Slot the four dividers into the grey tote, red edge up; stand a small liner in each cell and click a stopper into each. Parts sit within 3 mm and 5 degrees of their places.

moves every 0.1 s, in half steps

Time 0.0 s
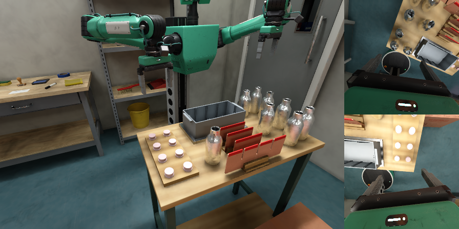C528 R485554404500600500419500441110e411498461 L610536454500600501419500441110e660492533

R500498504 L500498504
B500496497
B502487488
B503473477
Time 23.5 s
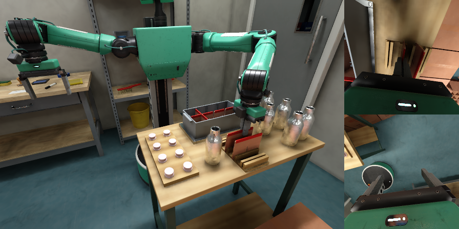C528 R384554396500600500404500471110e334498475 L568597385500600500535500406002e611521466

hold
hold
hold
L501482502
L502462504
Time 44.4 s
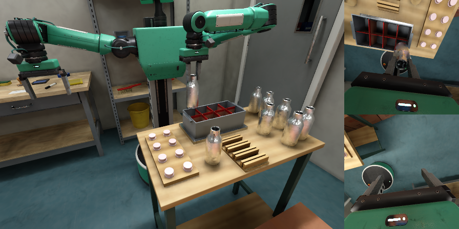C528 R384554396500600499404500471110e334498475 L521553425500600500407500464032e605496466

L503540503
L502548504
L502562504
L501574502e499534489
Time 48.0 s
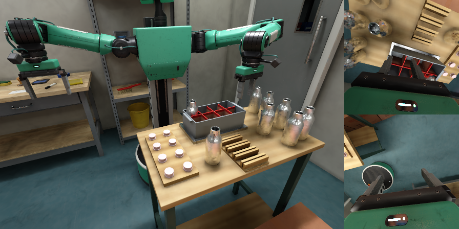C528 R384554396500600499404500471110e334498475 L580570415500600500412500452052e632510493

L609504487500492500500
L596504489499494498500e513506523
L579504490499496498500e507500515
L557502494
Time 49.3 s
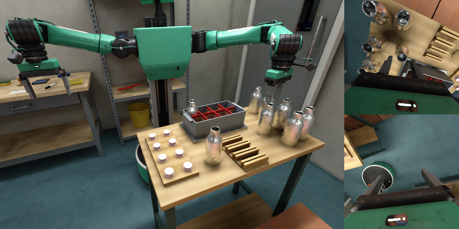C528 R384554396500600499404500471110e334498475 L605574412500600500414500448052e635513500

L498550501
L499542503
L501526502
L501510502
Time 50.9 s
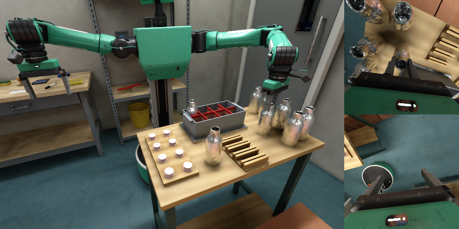C528 R384554396500600499404500471110e334498475 L604583411500600500414500448032e635516499

hold
L501484502
L499464503
L489434501
L474412501e492464493
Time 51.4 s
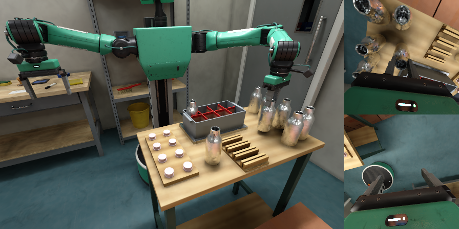C528 R384554396500600500404500471110e334498475 L604577411500600500414500448032e635514499

L452406500e486456484
L434414500e480456476
L416430499
L405444500
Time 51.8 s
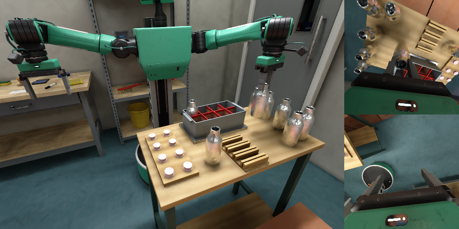C528 R384554396500600499404500471110e334499475 L590559411500600500414500448032e632505495

L398458499
L395464498
L394470499
L392470499e454470448
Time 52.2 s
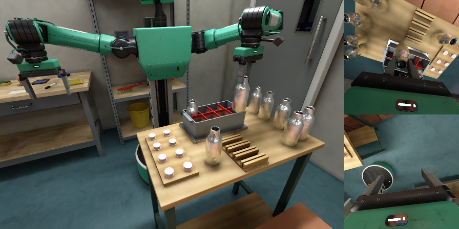C528 R384554396500600500404500471110e334498475 L568551410500600500414501448032e624500485

L392472499
L392474499
L392480499
L394486500
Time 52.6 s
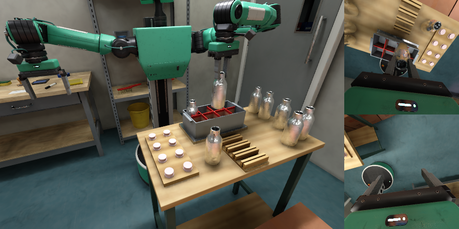C528 R384554396500600500404500471110e334498475 L544546410500600500414501448032e612495473

L408502501e443490454
L428518500e454498462
L456524500e473506475
L483524501
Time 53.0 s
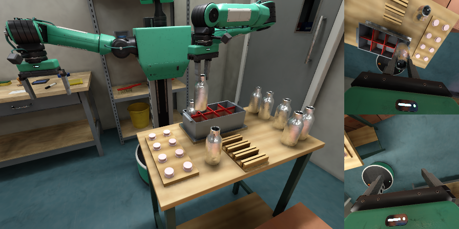C528 R384554396500600499404500471110e334498475 L528549409500600500414501448032e603494465

L499514503
hold
hold
hold
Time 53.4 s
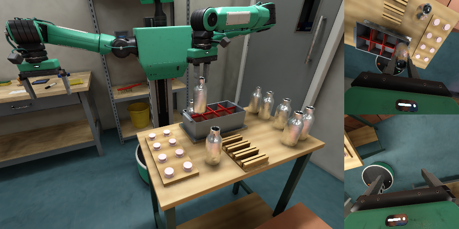C528 R384554396500600500404500471110e334498475 L527551409500600500414500448032e603495465

hold
hold
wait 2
L501508502
L501522502
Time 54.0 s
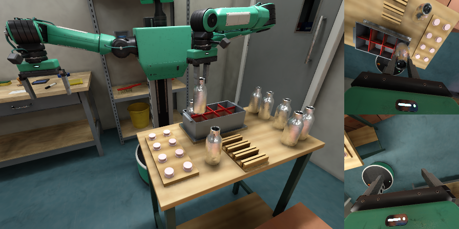C528 R384554396500600499404500471110e334498475 L527552409500600500414500448032e603495465

L503534501
L503538501
L503544501
L501552502
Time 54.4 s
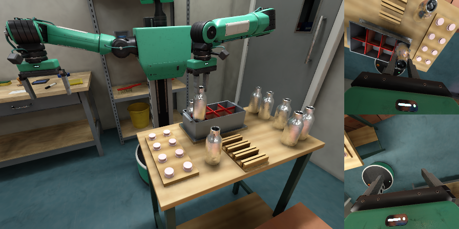C528 R384554396500600500404500471110e334498475 L527562409500600500414500448032e603500464

L501562502
L500570504
L502570504e498530492
L501562502
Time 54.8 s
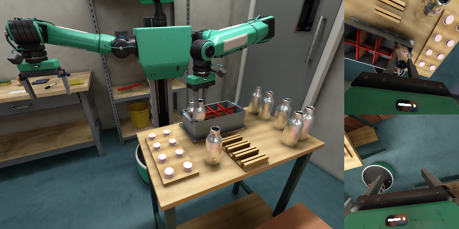C528 R384554396500600500404500471110e334498475 L527577409500600500414500448032e603507462

L501542502
L501524502
L502510504
L502502504
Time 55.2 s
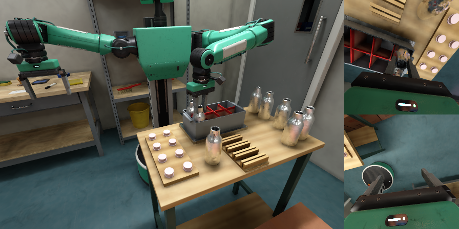C528 R384554396500600500404500471110e334498475 L527582409500600500414500448032e603510461

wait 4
L502498504
L503502503
L503506503500500500520
hold
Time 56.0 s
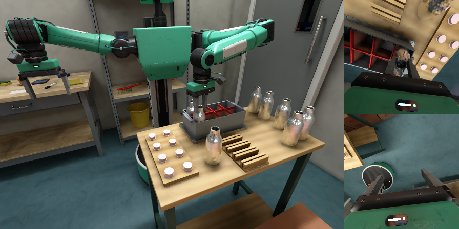C528 R384554396500600499404500471110e334498475 L528582409500600500414500448035e603510461

hold
hold
L502496504
L500486504
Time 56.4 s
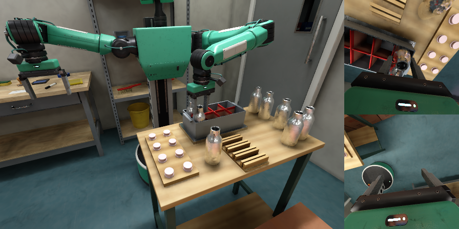C528 R384554396500600500404500471110e334498475 L528583409500600501414500448052e603510461

L501470502
L503448497
L504434485
L508438459
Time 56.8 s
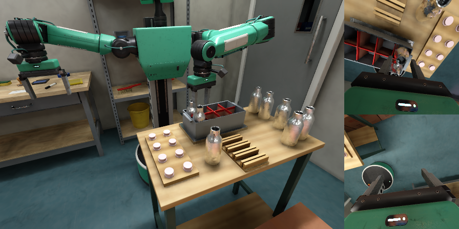C528 R384554396500600499404500471110e334498475 L528573407500600500414500448052e603506462

L513458432
L517480413498500501500
L520498405e454510468
L519510403e446514465
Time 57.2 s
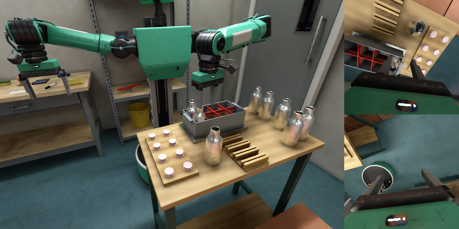C528 R384554396500600500404500471110e334498475 L531568390500600500414500448052e596506457

L518512406
L517512417
L515510432
L509508454
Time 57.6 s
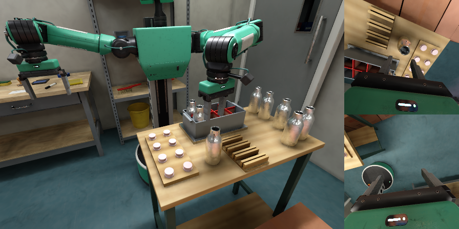C528 R384554396500600499404500471110e334498475 L534571372499600501414500448052e585510450

L507504472
hold
hold
hold
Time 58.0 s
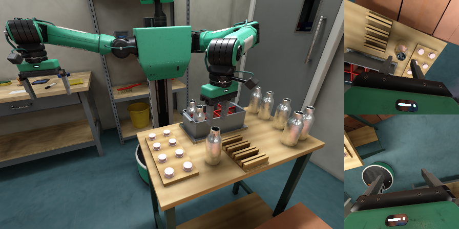C528 R384554396500600499404500471110e334498475 L535572368500600500414500448052e582511449

hold
hold
L501512502
L501526502
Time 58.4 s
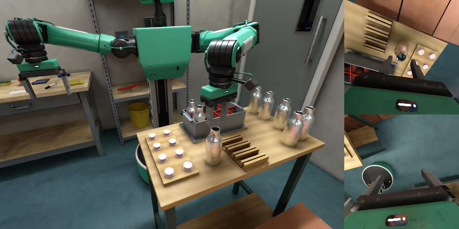C528 R384554396500600499404500471110e334498475 L535574368500600500414500448052e582512449

L502542504
L502550504
L503542503
L503528503
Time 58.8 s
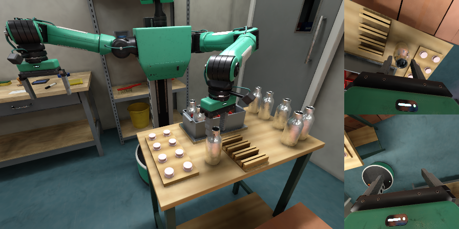C528 R384554396500600500404500471110e334498475 L535583368500600500414500448052e582517449

L501512502
hold
hold
L502496504500500500460
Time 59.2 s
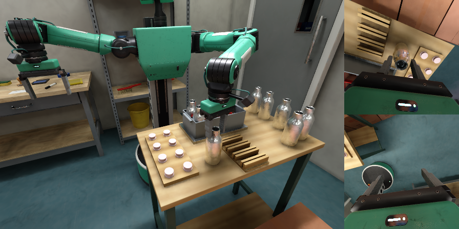C528 R384554396500600499404500471110e334498475 L535584368500600500414500448052e582518448

L502496504500500500460
L502498504500500500460
L502498504500500500468
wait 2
L501482502
